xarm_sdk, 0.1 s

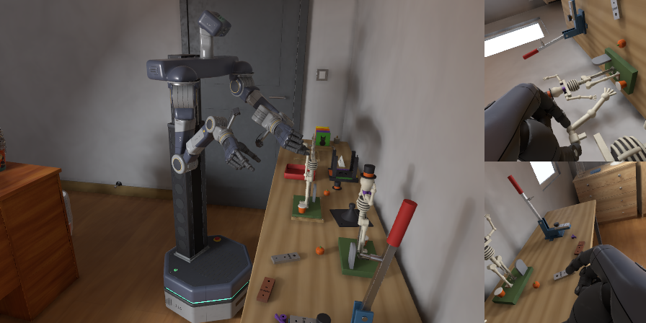R 478 -281 230, 79 27 -55, 33 -94 1, 52, tips 15 1 124, 15 92 125, 6 43 74, -10 41 66, -21 39 60. L 607 -134 263, 85 34 -40, -37 93 0, 14, tips 16 -25 125, 15 -64 126, 7 -45 63, -10 -42 57, -22 -41 52. Base. Camera 1063 -1212 648, -53 77 -35, 82 57 1
right.set_servo_cartesian([478.4, -280.6, 230.3, 179.4, -56.4, 19.8])
right.set_gripper_position(457)
right.move_thumb(15.2, 1.1, 124.1)
right.move_index(14.9, 92.1, 125.4)
right.move_middle(6.3, 43.1, 73.8)
right.move_ring(-9.8, 40.6, 65.6)
right.move_little(-21.5, 38.9, 59.6)
left.set_servo_cartesian([607.1, -133.7, 263.3, 179.9, 66.4, -158.3])
left.set_gripper_position(126)
left.move_thumb(16.3, -25.1, 124.6)
left.move_index(15.2, -64.1, 125.6)
left.move_middle(6.7, -44.6, 63.3)
left.move_ring(-9.9, -42.5, 56.6)
left.move_little(-21.8, -41.3, 51.6)
base.move(0.0, 0.0, 0.0)

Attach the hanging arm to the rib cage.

right.set_servo_cartesian([478.3, -280.7, 230.4, 179.2, -56.4, 19.9])
right.set_gripper_position(458)
right.move_thumb(15.3, 1.0, 124.1)
right.move_index(14.9, 92.3, 125.3)
right.move_middle(6.3, 43.3, 73.3)
right.move_ring(-9.9, 40.7, 65.2)
right.move_little(-21.5, 39.0, 59.7)
left.set_servo_cartesian([619.8, -125.2, 258.5, 179.9, 66.4, -158.4])
left.set_gripper_position(0)
left.move_thumb(16.3, -29.1, 123.6)
left.move_index(16.1, -58.4, 124.3)
left.move_middle(6.7, -43.6, 67.3)
left.move_ring(-9.9, -41.5, 59.6)
left.move_little(-20.9, -40.6, 53.4)
